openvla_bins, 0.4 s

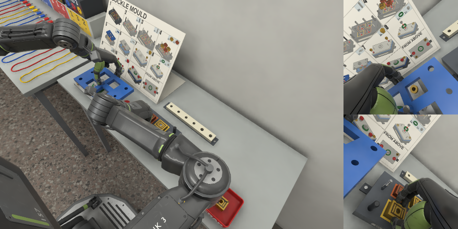R -119 28 696, -4 58 81, 67 -59 45, 27, tips 15 25 124, 24 67 125, 6 67 125, -10 42 56, -22 42 51. L -243 -140 738, -15 66 74, -66 49 -57, 65, tips 15 -7 124, 24 -87 125, 7 -87 126, -10 -43 56, -22 -42 51. Base. Camera 649, 4 -57 -82

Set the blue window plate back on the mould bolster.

127 131 132 128 128 128 32 127 115 132 129 133 130 128 134 130 128 128 128 128 128 128 128 128 128 128 128 128 132 128 128 128 128 128 128 128 128 128 128 128 128 128 128 128 128 128 128
